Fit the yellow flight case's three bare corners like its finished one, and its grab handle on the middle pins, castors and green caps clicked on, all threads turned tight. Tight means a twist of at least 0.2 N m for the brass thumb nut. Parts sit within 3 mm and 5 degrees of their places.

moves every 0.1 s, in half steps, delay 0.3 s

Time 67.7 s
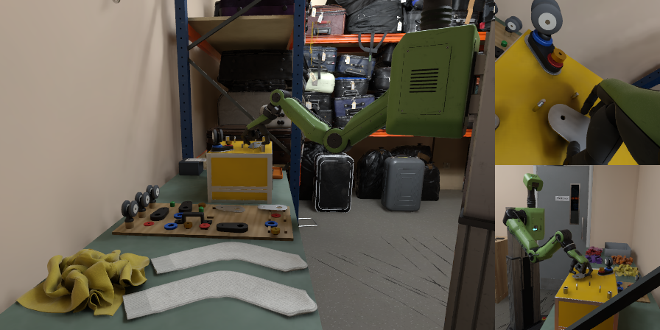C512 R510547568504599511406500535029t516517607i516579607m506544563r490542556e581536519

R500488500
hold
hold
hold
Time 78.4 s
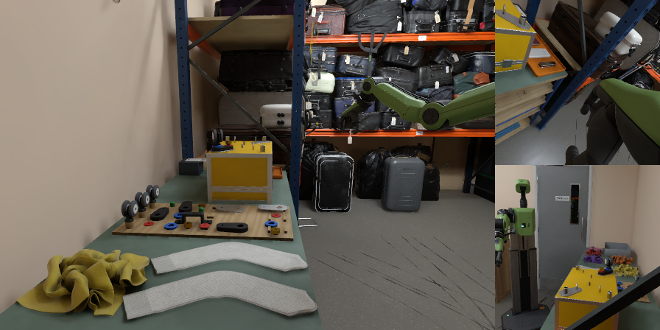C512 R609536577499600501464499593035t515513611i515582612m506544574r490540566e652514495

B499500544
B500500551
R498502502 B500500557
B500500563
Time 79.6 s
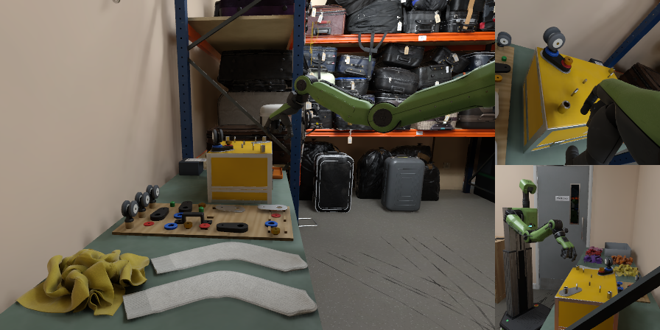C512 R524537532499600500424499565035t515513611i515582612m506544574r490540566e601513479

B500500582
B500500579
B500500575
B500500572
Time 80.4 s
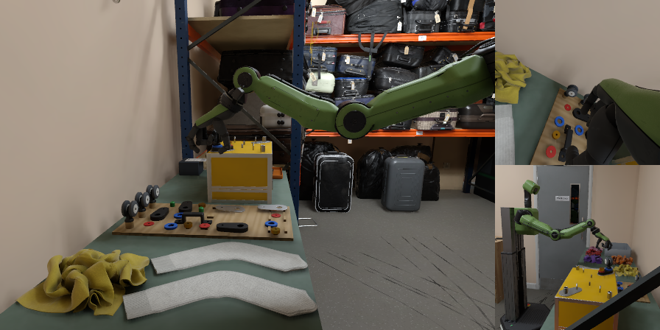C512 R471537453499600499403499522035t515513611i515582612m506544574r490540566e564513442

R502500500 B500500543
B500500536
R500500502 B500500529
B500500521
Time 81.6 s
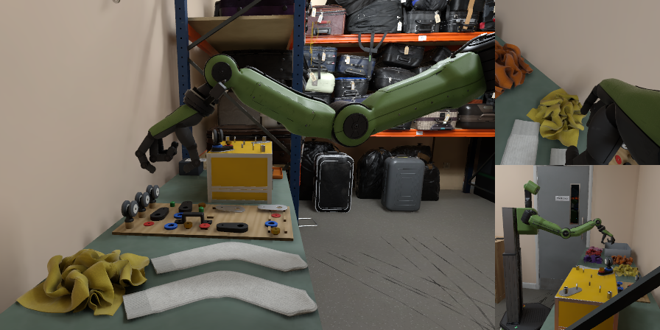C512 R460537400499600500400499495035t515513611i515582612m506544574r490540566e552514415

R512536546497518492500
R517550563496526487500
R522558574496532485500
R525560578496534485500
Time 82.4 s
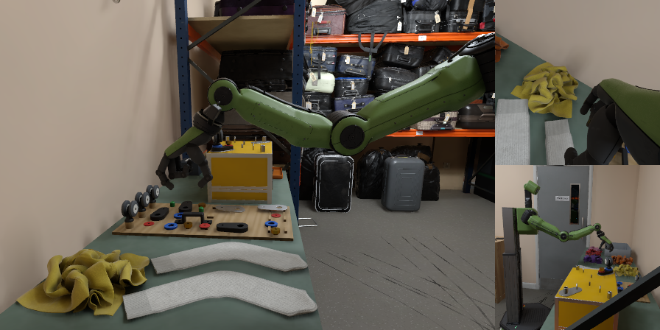C512 R466551417510599494403511520037t515511613i515583614m506544574r490540566e555520424

R541548583502534488500
R543544583501536490500
R545540583503536490500
R547540584503536490500
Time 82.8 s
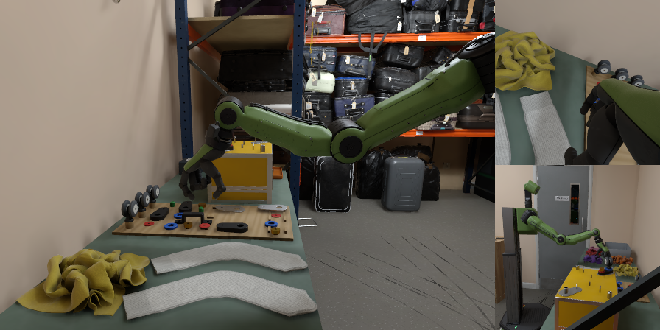C512 R473562435517598489413520545037t515511613i515583614m506544574r490540566e559526433

R549536582505536493500
R549532582507536493500
R551528582507536493500
R553524582509536493500
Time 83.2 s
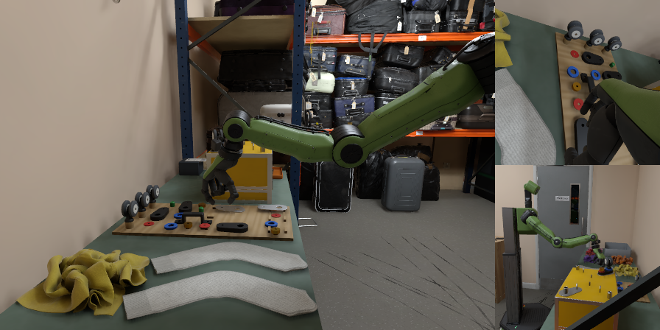C512 R484573455521597485433525570037t515511613i515583614m506544574r490540566e565532445

R555520581511534495500
R555518581511534495500
R555514579513536496500
R556510577512536498500
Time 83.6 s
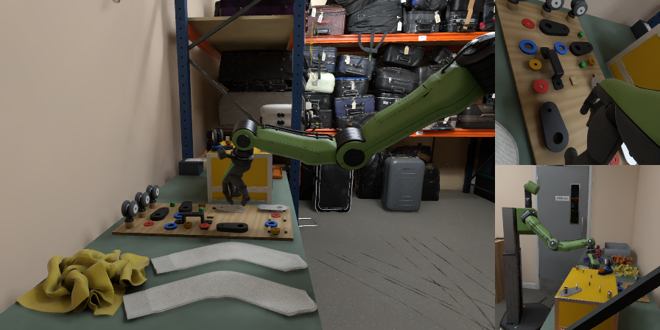C512 R493578470521596485453524585037t515511613i515583614m506544574r490540566e569533452

R558506575514534498500
R558502575516532498500
R558498575516532498500
R554496571516532500500
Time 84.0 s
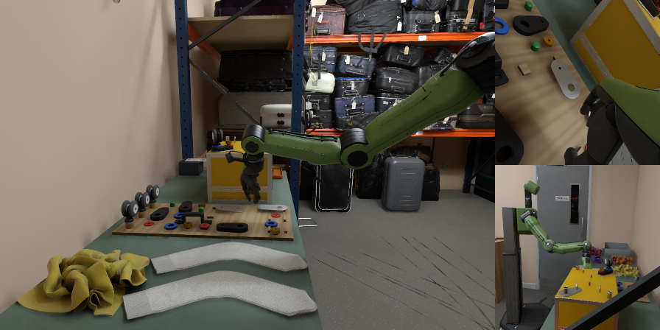C512 R505581488520597488478517596037t515511613i515583614m506544574r490540566e576535461

R545502555514526500500
R533510537510518501500
R519512521506508501500
R507512507502502500500
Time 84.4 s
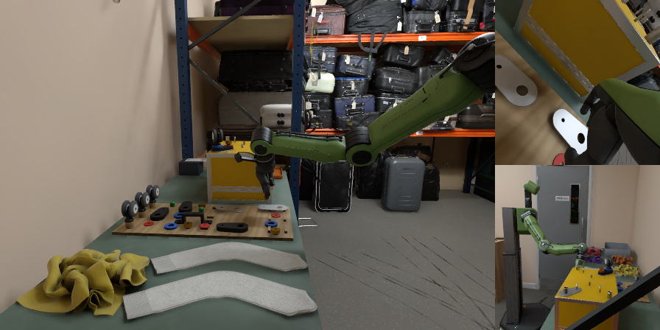C512 R517582504518598495502505600037t515511613i515583614m506544574r490540566e582534469

hold
hold
hold
hold
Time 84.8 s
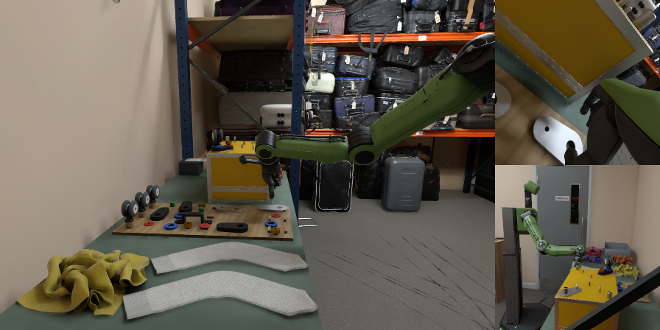C512 R522584510517599498510500599037t515511613i515583614m506544574r490540566e584535472

hold
R500510498500500502500
R501520496501500504500
R501532494501498506500
R499540494501498508500
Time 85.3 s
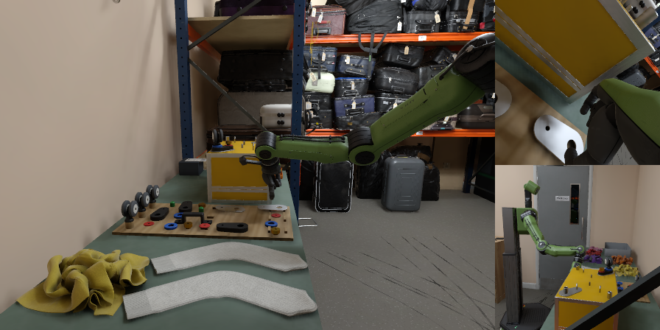C512 R522584510517599498510500599037t515511613i515583614m506544574r490540566e584535472

R501540494501498508500
R499532496501500508500
R500520498501500506500
R500512500
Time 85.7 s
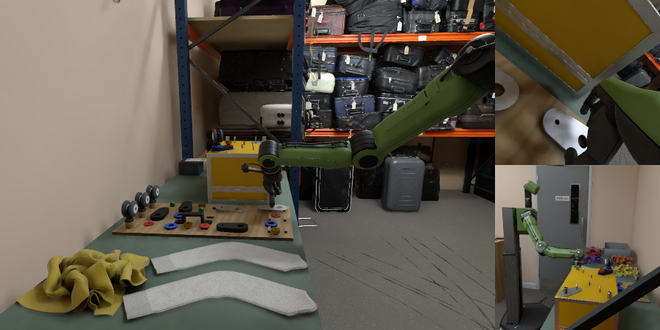C512 R522592509512599499509500600037t515511613i515583614m506544574r490540566e586537471

hold
hold
hold
hold
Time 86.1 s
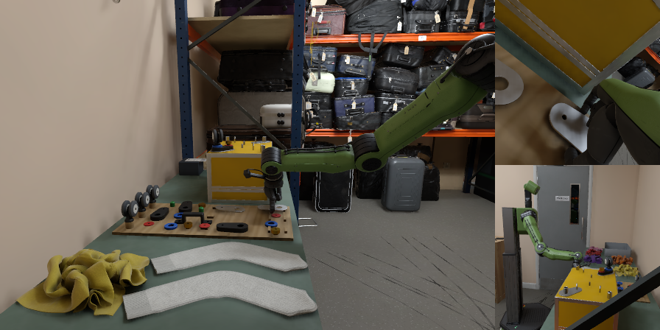C512 R521596508509600499509500600037t515511613i515583614m506544574r490540566e588539470

hold
Rt501505494i501495494
hold
Rt501505495i501496495
Rt500500501i500499500
Rt500502502i500497500m500500499r500500499
Ri500496500m500500497r500500497
Rt500503500i500497499
Rt500503499m500500497r500500497
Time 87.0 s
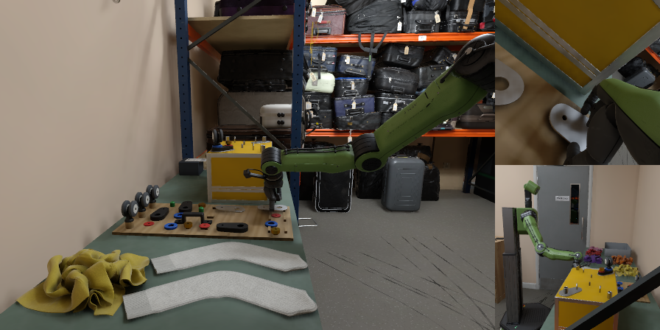C512 R521596508509600499509500600031t516515608i516578608m506544574r490540566e588539470

Rm500500497r500500497
Rm500500497
Rm500500497r500501498
R500500498
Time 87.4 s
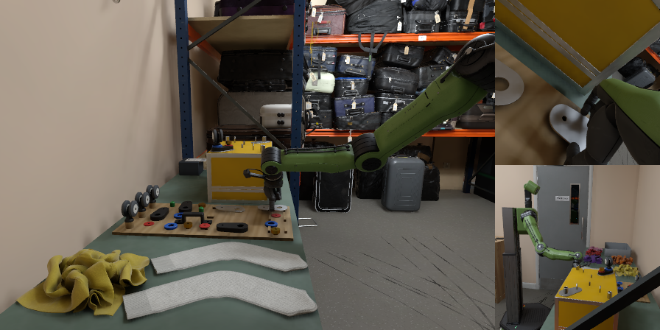C512 R521596508509600499509500600029t516516608i516577608m506544570r490540561e588539470

R500496498m500500498r500501498
R500488500500500498500
R500478502501500496500
R500464500499500494500i500497499m500500499
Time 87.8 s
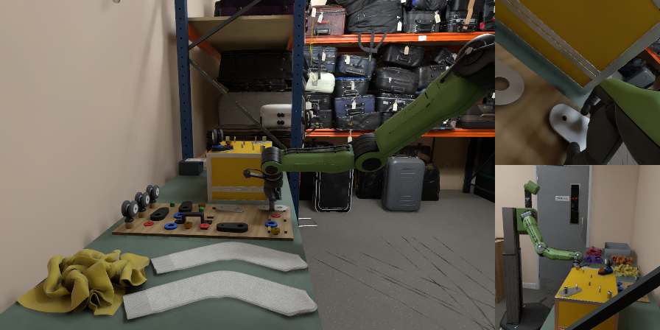C512 R521596508509600499509500600029t516516608i516577608m506544567r490541560e588539470

R500454498499500492500t500503499m500501498r500501499
R500458500499500492500t501504498i501496499
R500470500499500494500m500501498r500501498
R500484500t501503499i501496500m500499510r500498509
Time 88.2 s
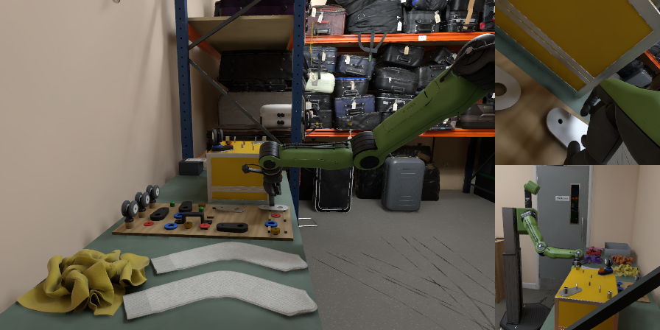C512 R521590508512599499509500600026t516518608i516575607m506544566r490542558e587538471

Rt500502500i500496501
Rt500502500i500496501
Rt500498500i499504500r500500502
Rt499489505i498514506
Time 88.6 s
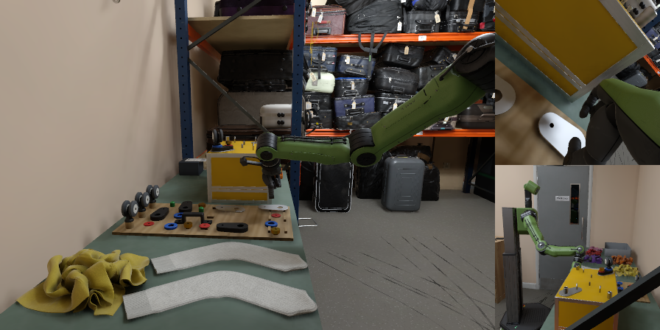C512 R521585508516599499509500600020t517522606i517570607m506544570r490541562e585536471

Rt498488506
hold
hold
hold
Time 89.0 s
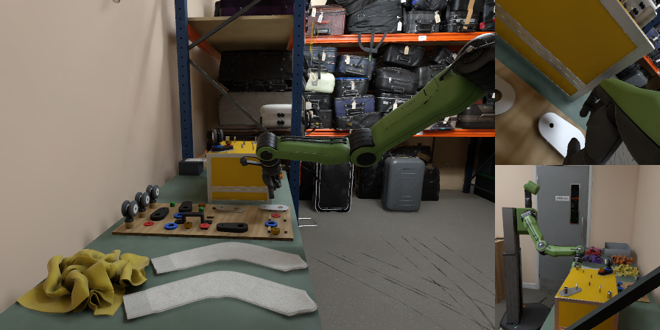C512 R521585508516599499509500600029t516517610i516578612m506544574r490540566e585536471

R500508500
R502518500500502502500
R504530501501502504500
R502538500501502508500
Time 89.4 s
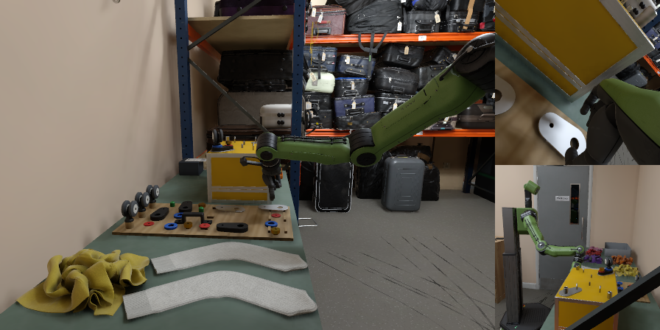C512 R521585508516599499509500600037t515511612i515582614m506544574r490540566e585536471

R502538500501502508500
R502532500501502506500
R500520498
R500510498500500502500
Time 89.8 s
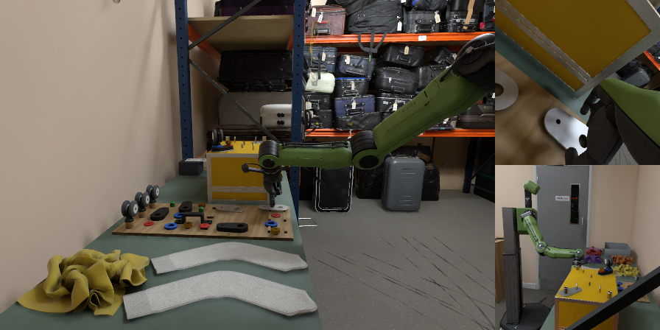C512 R522592508512599499511500599037t515511612i515582614m506544574r490540566e587537471

R500504500
hold
hold
hold
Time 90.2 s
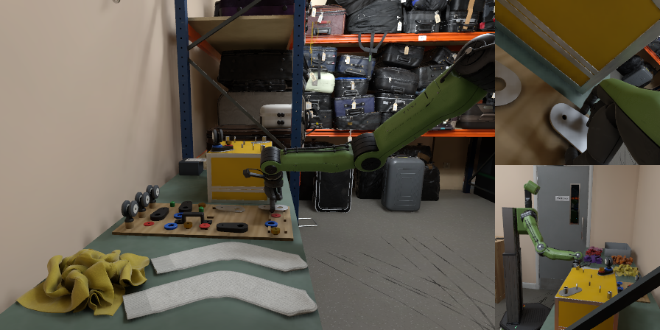C512 R522596508510600499511500599037t515511612i515582614m506544574r490540566e588539470

hold
hold
hold
R500498500
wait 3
Rt501506494i501495494
hold
R500500500i501496496
Rt500499500i499501500
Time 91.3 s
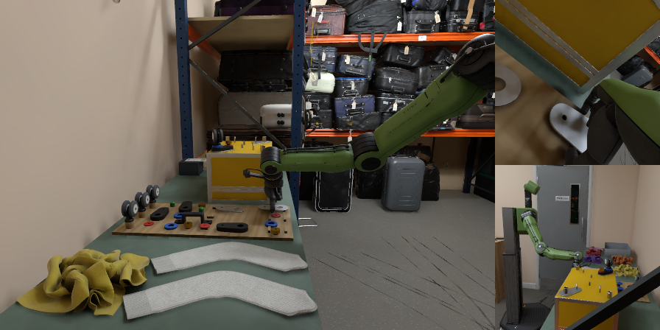C512 R522596509509600499511500599034t515513611i515581612m506544574r490540566e588539470

Rt500501500i500498500m500500499r500500499
Rt500503500i500497500m500500497r500500497
hold
Rt501504499i501497499m500500497r500500497
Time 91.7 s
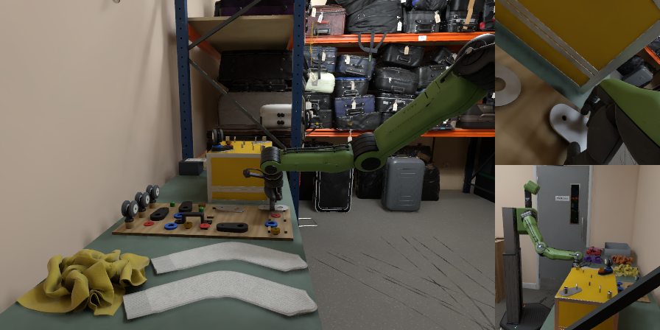C512 R522596509509600499511500599030t515516607i516578608m506544574r490540566e588539470

Ri501496499m500500497r500500497
Rm500500497r500500497
Rt500505499i500495498m500500497r500500497
R500498500m500500497r500500497
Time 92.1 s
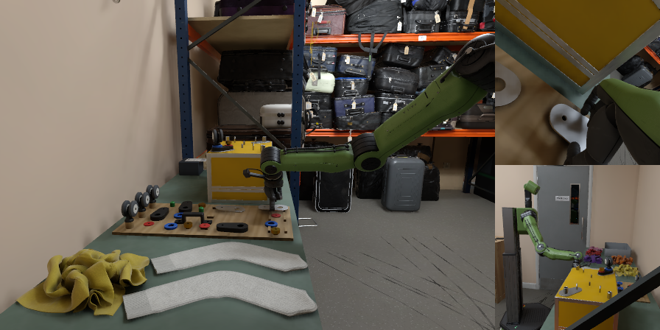C512 R522596509509600499511500599029t516516607i516578608m506544571r490540563e588539470

R500496500m500500497
R500488500500500498500m500500497r500501498
R500478500501500496500
R500466500499500494500m500501498r500501499
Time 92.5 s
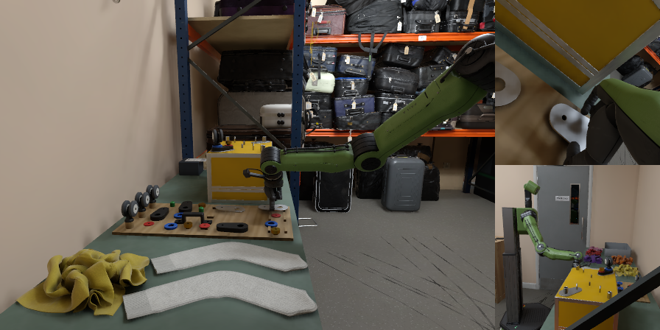C512 R522596509510600499511500599029t516516607i516578608m506544567r490540559e588539470

R500454498499500492500
R500456498499500492500r500501499
R500468500499500494500
R500482500
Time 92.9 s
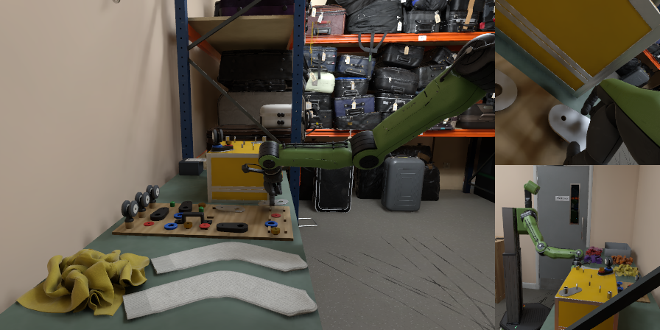C512 R522590509513599499511500599030t516516607i516578608m506545564r490542557e587537471

hold
hold
hold
hold
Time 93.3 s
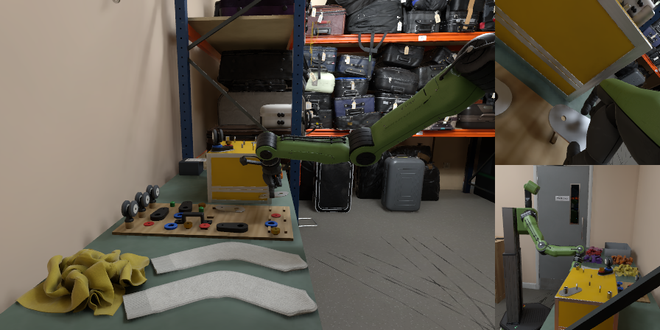C512 R522584509517599498511500599030t516516607i516578608m506545563r490542556e585535471

hold
R500486500
R500470500502500498500
R500444500504500499500
R500426498506498501500
R500424498512492504500
R502432498515484508500
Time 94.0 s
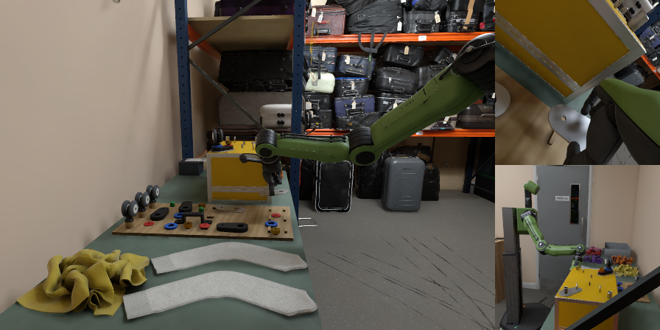C512 R522581509517599499511499599030t516516607i516578608m506545563r490542556e585534472

R504434499521478511500
R505434497523474511500
R505432495523474511500
R503432494521478509500
